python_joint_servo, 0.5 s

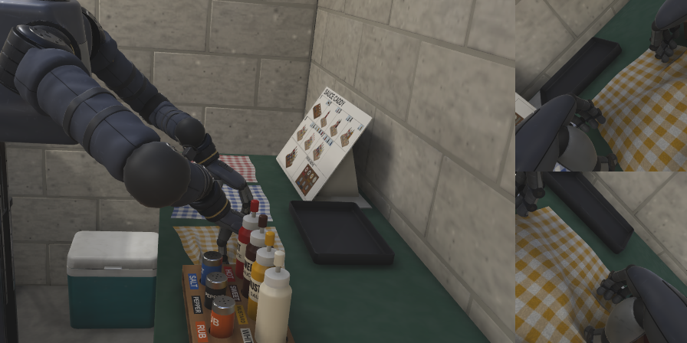R joints 65 47 -106 119 14 -64 87, 461 -143 16, 5 -2 -100, 98 17 5, 49, tips 16 14 124, 21 78 125, 4 78 125, -12 79 122, -28 81 109. L joints 39 34 -73 118 14 -76 65, 448 52 39, 2 -4 -100, -97 23 -3, 47, tips 15 -16 124, 21 -78 125, 4 -78 125, -13 -79 122, -27 -81 109. Torso joints 789. Base. Camera 300 -1231 605, 15 93 -33, 99 -13 9
right.servo_j([1.127, 0.820, -1.842, 2.071, 0.241, -1.113, 1.523])
right.gripper.move(0.049)
right.move_thumb(0.016, 0.014, 0.124)
right.move_index(0.021, 0.078, 0.125)
right.move_middle(0.004, 0.078, 0.125)
right.move_ring(-0.012, 0.079, 0.122)
right.move_little(-0.028, 0.081, 0.109)
left.servo_j([0.682, 0.599, -1.273, 2.066, 0.236, -1.326, 1.137])
left.gripper.move(0.047)
left.move_thumb(0.015, -0.016, 0.124)
left.move_index(0.021, -0.078, 0.125)
left.move_middle(0.004, -0.078, 0.125)
left.move_ring(-0.013, -0.079, 0.122)
left.move_little(-0.027, -0.081, 0.109)
torso.move(0.789)
base.move(0.000, 0.000, 0.000)

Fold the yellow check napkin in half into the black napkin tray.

right.servo_j([1.114, 0.825, -1.846, 2.083, 0.222, -1.121, 1.532])
right.gripper.move(0.056)
right.move_thumb(0.015, 0.008, 0.125)
right.move_index(0.021, 0.079, 0.125)
right.move_ring(-0.013, 0.079, 0.122)
right.move_little(-0.028, 0.082, 0.109)
left.servo_j([0.683, 0.598, -1.273, 2.067, 0.236, -1.327, 1.137])
left.gripper.move(0.048)
left.move_middle(0.004, -0.079, 0.126)
